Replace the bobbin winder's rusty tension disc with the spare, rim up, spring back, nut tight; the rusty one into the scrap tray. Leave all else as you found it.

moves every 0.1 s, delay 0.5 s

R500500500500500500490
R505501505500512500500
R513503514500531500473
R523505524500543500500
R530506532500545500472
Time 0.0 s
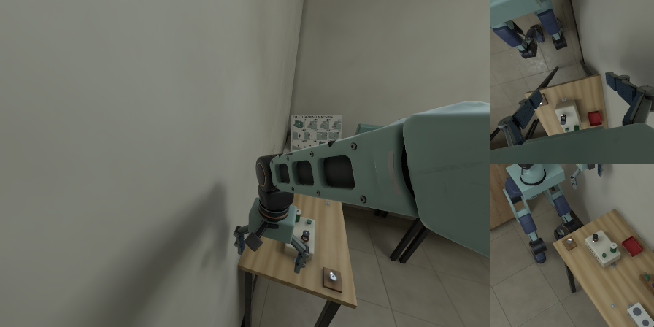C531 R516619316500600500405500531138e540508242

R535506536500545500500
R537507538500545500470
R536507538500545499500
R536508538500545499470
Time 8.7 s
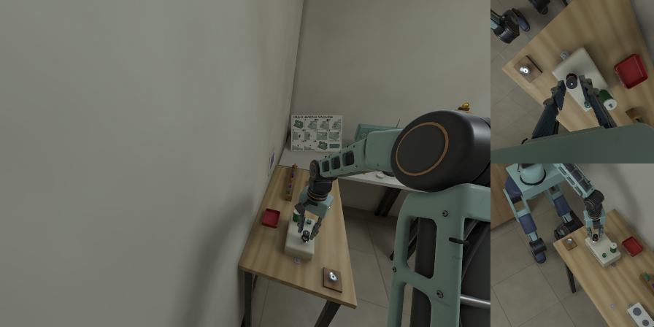C531 R560648363499600502430498571035e561527290

R500500500500556500500e488500501
R500500500500555500500
R500500500500551500500
R500500500500532500500
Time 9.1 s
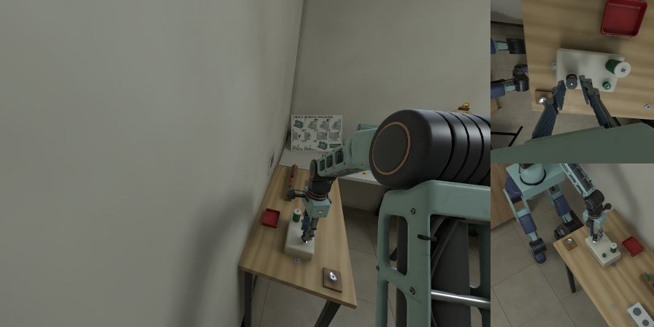C531 R560648363500600501505499600035e553526291

hold
hold
R500500500500500500481
hold
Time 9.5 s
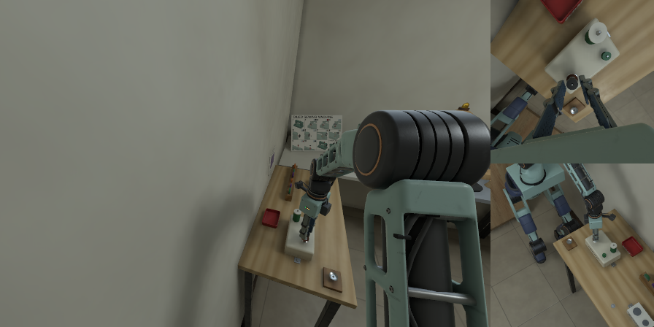C531 R560648363500600502578499562035e548526292

hold
hold
R500500500500495500500
R500500500500476500500
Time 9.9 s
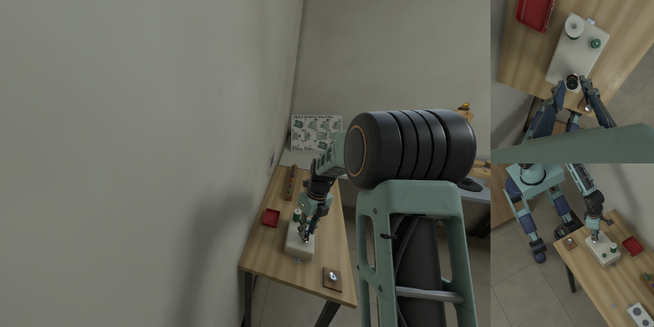C531 R560648363500600502593500538035e545526293

R500500500500456499500
R500500500500447499500
R501500500500445500500
R501500500500445500500
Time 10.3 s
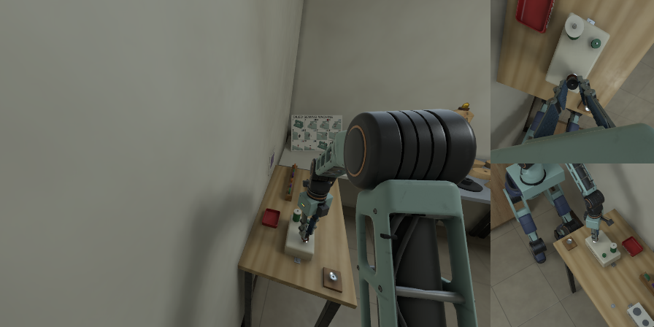C531 R560648363500600502593500537025e545526293

R501500500500445500500
R501500500500446499500e517501497
R501500501500445499500
R501500501500444500500
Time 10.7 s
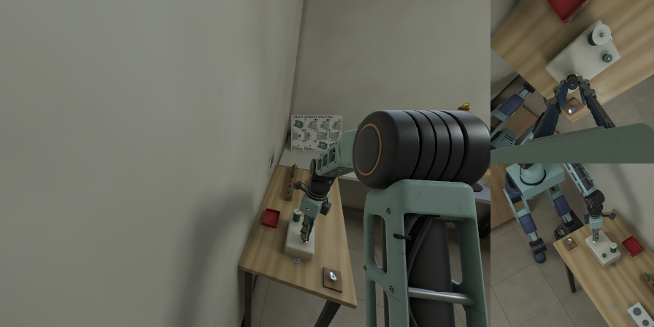C531 R560648363500600501559499581025e549526292

R501500501500444500500
R501500501500445500500
R501499502500445500500
R501499502500445499500
